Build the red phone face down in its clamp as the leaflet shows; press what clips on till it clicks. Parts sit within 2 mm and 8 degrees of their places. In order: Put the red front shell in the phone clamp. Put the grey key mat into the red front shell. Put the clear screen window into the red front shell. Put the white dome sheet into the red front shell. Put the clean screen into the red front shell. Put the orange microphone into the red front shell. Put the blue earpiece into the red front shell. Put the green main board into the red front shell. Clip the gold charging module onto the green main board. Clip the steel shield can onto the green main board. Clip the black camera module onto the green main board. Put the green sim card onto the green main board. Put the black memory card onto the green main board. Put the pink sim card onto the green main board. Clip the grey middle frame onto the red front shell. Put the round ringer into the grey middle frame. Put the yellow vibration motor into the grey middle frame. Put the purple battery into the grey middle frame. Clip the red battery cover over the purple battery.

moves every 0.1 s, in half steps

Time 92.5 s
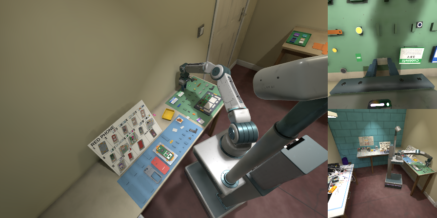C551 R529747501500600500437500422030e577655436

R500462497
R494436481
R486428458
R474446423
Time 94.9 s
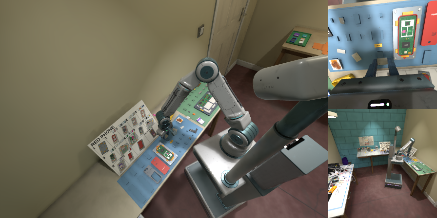C551 R484733369500600500434500424030e541608388

R461502386
R471514407
R479528433
R487538466
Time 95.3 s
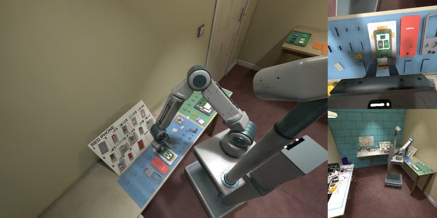C551 R478736352500600500434500424030e530611378

R495536486
R500522497
R502508501
hold
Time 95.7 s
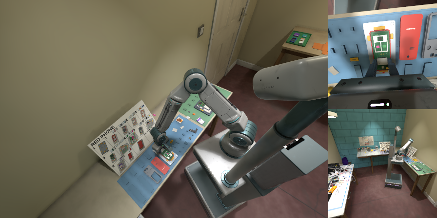C551 R477741350500600500434500424030e526614377

hold
R500506500
R500510500
R500508500
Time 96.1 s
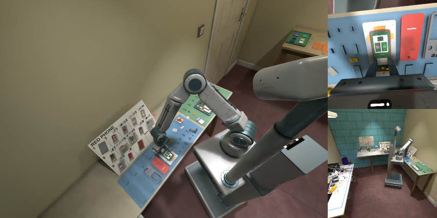C551 R477742350500600500434500424030e526615377

hold
hold
R500500500500502500505
hold
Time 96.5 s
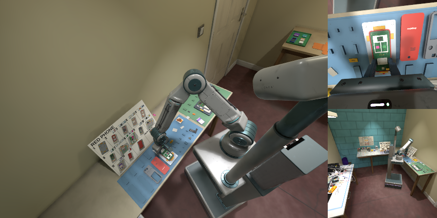C551 R477742350500600500434500425035e525615377

hold
hold
R500496500
R500492500
R502492501
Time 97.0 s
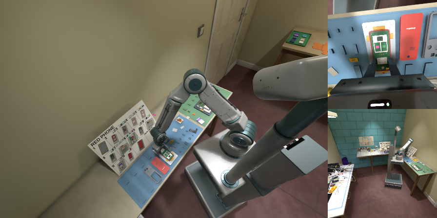C551 R477741350500600500434500425035e526614377

R502496501500500500478
hold
hold
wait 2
R498504499
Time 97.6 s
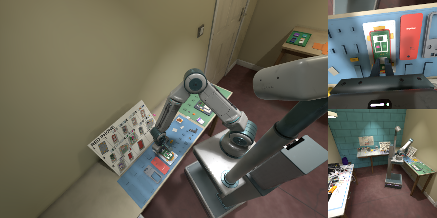C551 R477741351500600500434500425013e526614377

R498510499
R500512500
R502510501
R502508501
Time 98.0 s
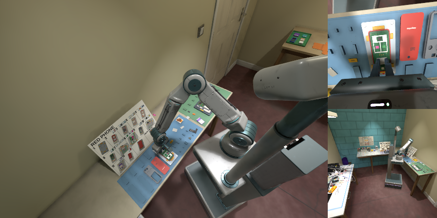C551 R477742350499600500434500425013e525615377

hold
hold
R502490501e506498509
R505472506501500498514
R523452526500502500500
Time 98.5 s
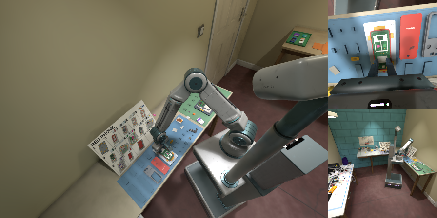C551 R478739351500600500434500425027e527614378

R545446547500506500500
R567464571500510500500
R580488587500512500500
R586500593500512500500
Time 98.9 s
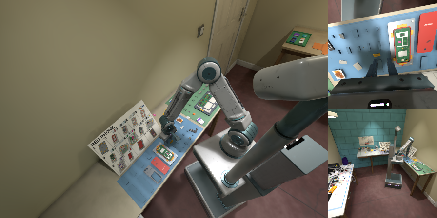C551 R492733367499600500429500430027e541605382

R587500595500512500500e573478535
R588498593500512500500
R588500593498512499500
R587500595498512499500
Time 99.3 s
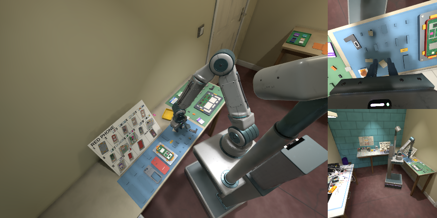C551 R510733386499600500423499436027e556600389

R587500595501512498500
R587500595501514498500
R588500593500514500500e573498528
R587500595500512500500e576502528
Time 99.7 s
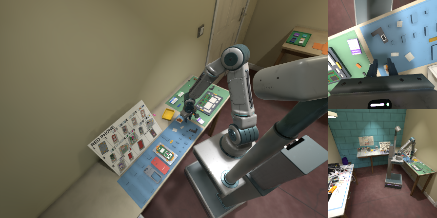C551 R529733406499600500417499444027e571599394

R587500595500512500500e573504525
R586500593501512498500e570508523
R587500595501512498500
R589500596500514500500
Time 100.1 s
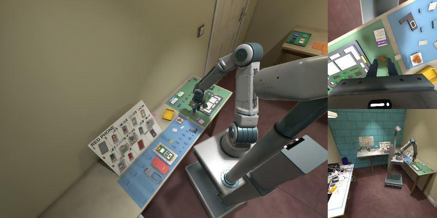C551 R547733426500600500413500451027e586600399

R588500593500514500500
R587502595502512501500
R587500595503512500500
R587500595501512498500e562528523
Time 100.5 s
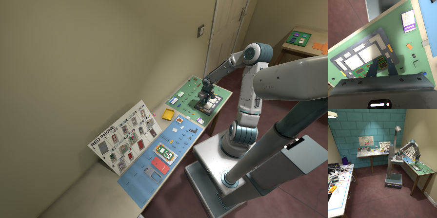C551 R565733445500600500409500460027e600604404

R587500595500512500500
R587502595500512500500
R587500595501514498500
R586500593501514498500
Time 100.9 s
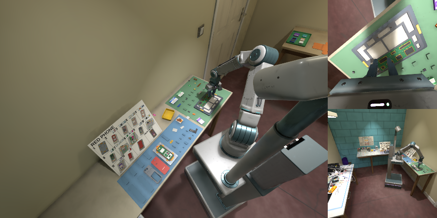C551 R584733465500600500405500468027e612612409

R587500595500512500500
R587502595500512500500e545552527
R584502592503512500500e541554529
R572510579503510500500
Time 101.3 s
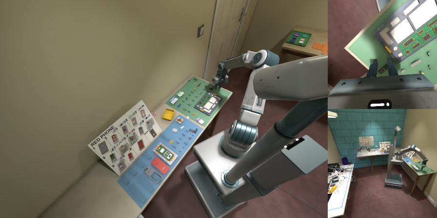C551 R601733484500600500403500477027e620622415

R559518562501508498500
R533528536
R513532517
R502522501
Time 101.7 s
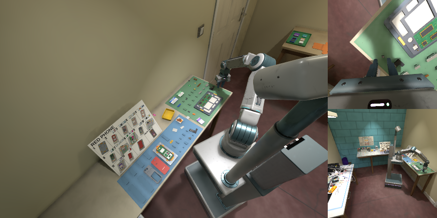C551 R608738491500600500402500479027e623630419

hold
hold
R500500500
R500502500500500500489
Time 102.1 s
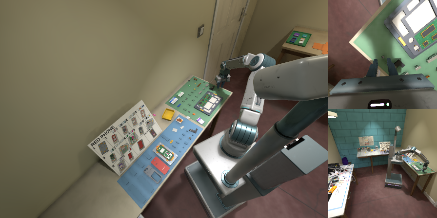C551 R608739491500600500402500479027e623631420

R498514499500498500500
R497526498500496500500
R497532498
R498530499500498500500
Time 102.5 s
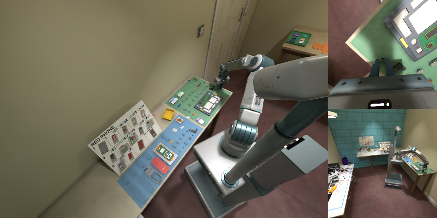C551 R607743490500600500403500477016e623633421

R500522500
R500514500
R500510500
R500508500
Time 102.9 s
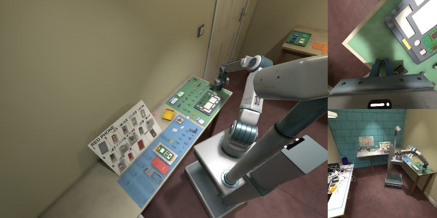C551 R607747490500600500403500477015e623635422

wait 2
R499502502
R499498502
hold
R500498500499500502493
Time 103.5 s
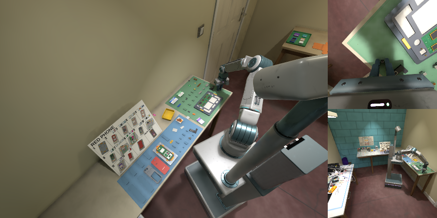C551 R607747490500600500403500477015e622635422

hold
hold
hold
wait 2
R500480500
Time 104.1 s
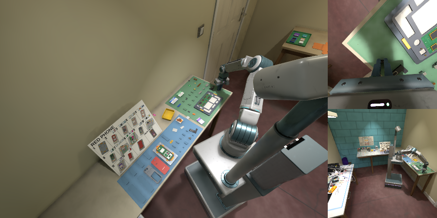C551 R607747490500600499403500477009e623635422

R497460498
R483436483501498498500e498454472
R466428465500494500500e492438463
R440446440500490500500e481434462
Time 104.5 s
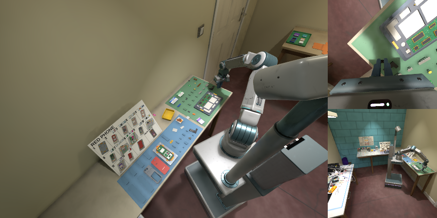C551 R603734486500600500403500474009e622627417

R419478417500490500500
R407498406500488500500
R407498406500488500500
R407498406499488502500
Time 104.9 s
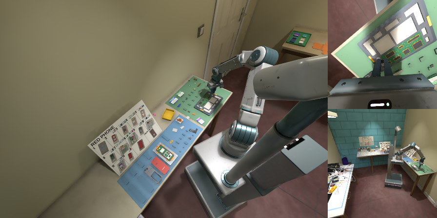C551 R584733467500600501406500466009e614614411

R407500406499488502500e455462477
R407500406500488500500e451468479
R407500406498488499500
R407498406497488500500
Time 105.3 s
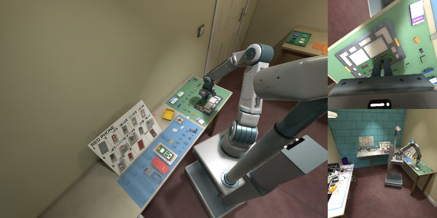C551 R567733450500600501409500459009e603607406

R407498406499486502500
R409500407500486500500
R407500406500488500500
R407500406500488500500e436488483
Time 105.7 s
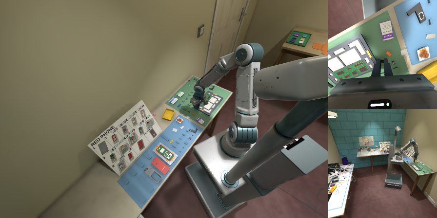C551 R545733428500600501413500450009e588602401

R409500407499488502500e437492484
R409500407499488502500e431494483
R407500406498488499500e428496480
R407500406498488499500
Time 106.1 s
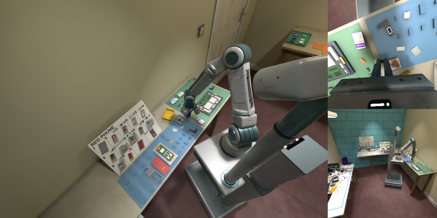C551 R528733411500600500417500444009e574600397

R407500406500488500500
R407498406499488502500
R407498406499488502500
R409500407500488500500e430516481
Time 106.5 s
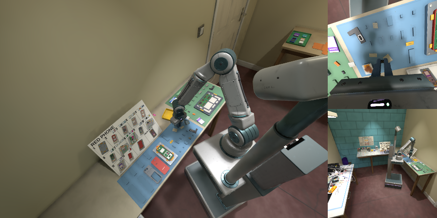C551 R508732391500600500423500437009e558601392

R409502407500486500500
R406500408500486500500
R406500408499488502500
R409500407499488502500
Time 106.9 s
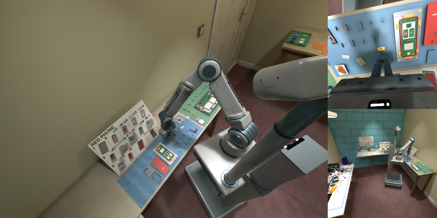C551 R489733372500600500429500430009e543606387

R414502411500488500500
R429512427500490500500e438536477
R447526447500492500500
R471536472
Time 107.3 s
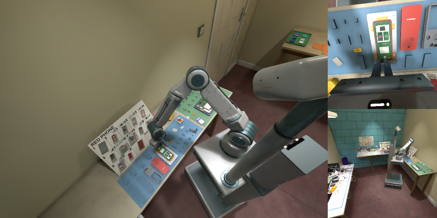C551 R473736355501600500435501424009e529614381

R487536488
R498522499
R502508501
hold
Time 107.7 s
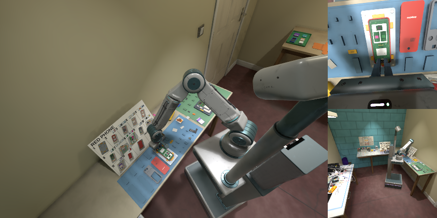C551 R472740355500600500435500424009e525617380

R500500500
hold
R500504500
R500510500
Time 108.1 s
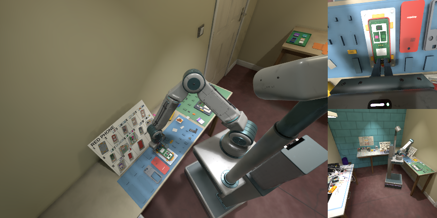C551 R472741355500600500435500424009e525617380

hold
R502504501
hold
hold
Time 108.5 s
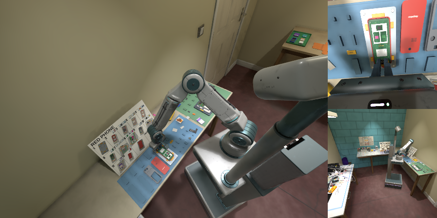C551 R472742355500600500435500424009e525618380

R500500500500500500505
hold
hold
hold
hold
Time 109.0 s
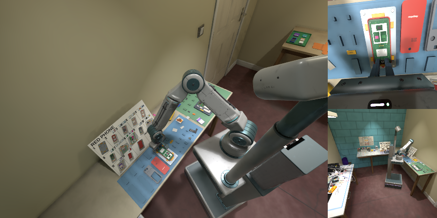C551 R472742355500600500435500424014e525618380

hold
R500492500
R500486500
R500488500
R500496500500500500486
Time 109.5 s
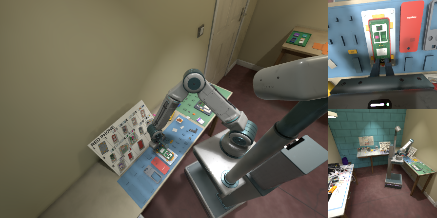C551 R472740355500600500435500424014e525616380

R500500500
hold
hold
hold
R500504500
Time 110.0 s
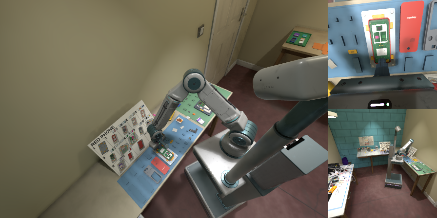C551 R472740355500600500435500424000e525616380

R500508500
R500512500
R500510500
R500508500
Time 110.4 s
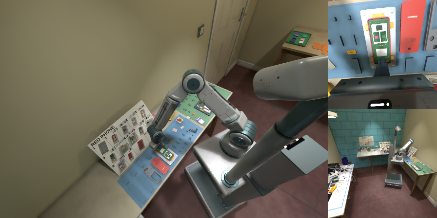C551 R472741355500600500435500424000e525617380

hold
hold
R500490500
R503472507500500500533
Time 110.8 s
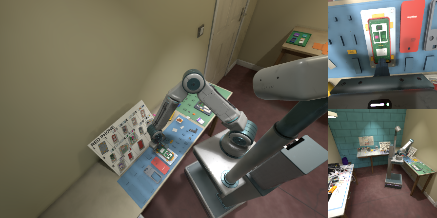C551 R472740355500600500435500424000e525617380

R513456529
R527452559
R540468588e562476547
R547488605
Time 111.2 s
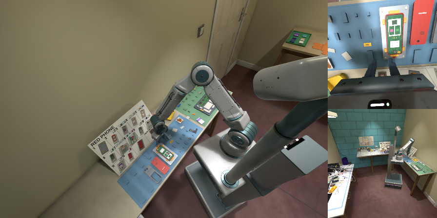C551 R478732368500600500435500424033e535611385

R551500613
R552502616
R552500616500500500500
R552500616
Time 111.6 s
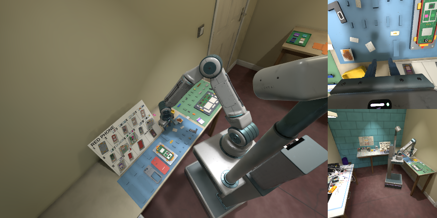C551 R489733393500600500435500424033e547610396

R551500613e561506552
R551500613500500500500
R552500616
R552500616
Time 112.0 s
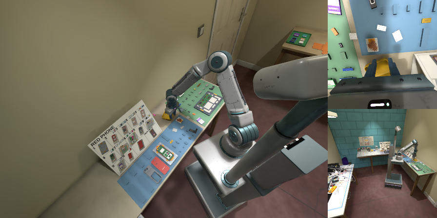C551 R500732417500600500435500424033e560611406

R550500615
R550500615
R552500616
R552500616e552532540
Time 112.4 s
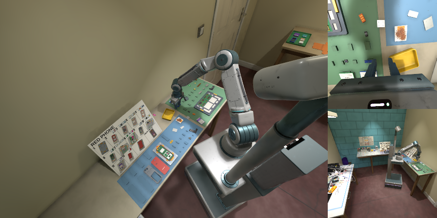C551 R511732441500600500435500424033e571616414

R550502615
R550502615
R551500613
R553500615
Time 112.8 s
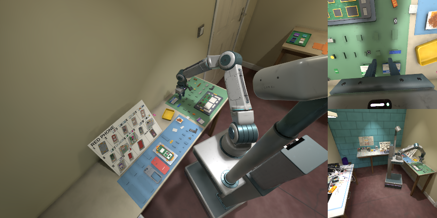C551 R522732464500600500435500424033e580623422

R552500616
R550502615
R550502615502500501500e523560534
R552502616e517568534
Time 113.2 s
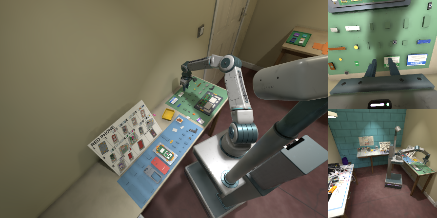C551 R532733489500600500435500424033e585634429

R553500615
R546502607
R537514586
R526528563
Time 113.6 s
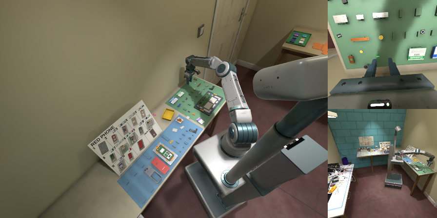C551 R542734509500600500435499424033e584650435

R514536535
R504536515
R499522502
hold
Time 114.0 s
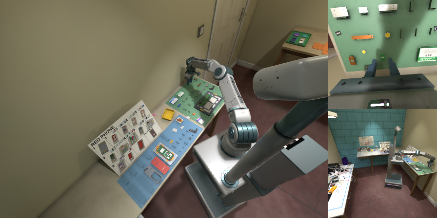C551 R543740512500600500435500424033e582657437

R500500500500500500500
hold
hold
R498512499500500500489
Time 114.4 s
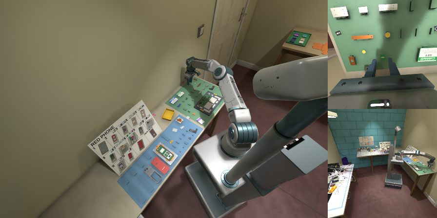C551 R543740512500600500435500424033e582657437

R500522497
R500530497
R500526497
R500520497
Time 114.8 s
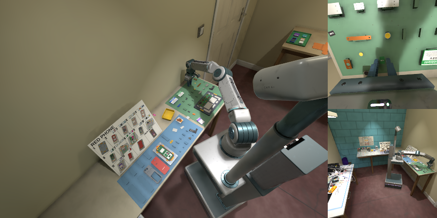C551 R543746511500600500435500424022e581660437

R500512500
R500508500
R500506500
hold
hold
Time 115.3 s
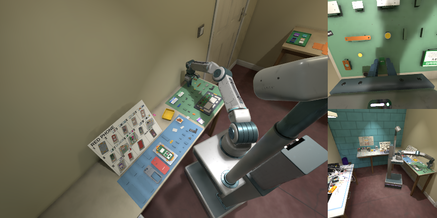C551 R543747511500600500435500424022e581661437

R500506500500500500497
hold
R498506499499500502497
hold
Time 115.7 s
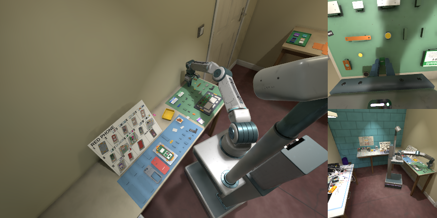C551 R543747511500600501435500424016e581660437

R500506500499500502497
hold
hold
hold
R498488499
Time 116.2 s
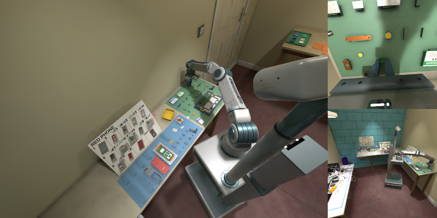C551 R543747511500600500435500424015e581661437

R498464496
R494434481500500500500
R486420458e524422480
R473442421
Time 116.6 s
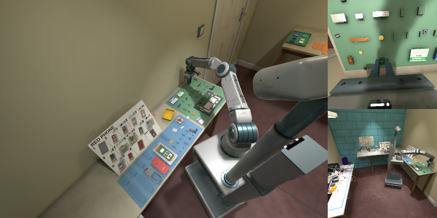C551 R541736507500600500435500424015e584650435

R462474392
R456494372
R456498370
R457500371e494434464
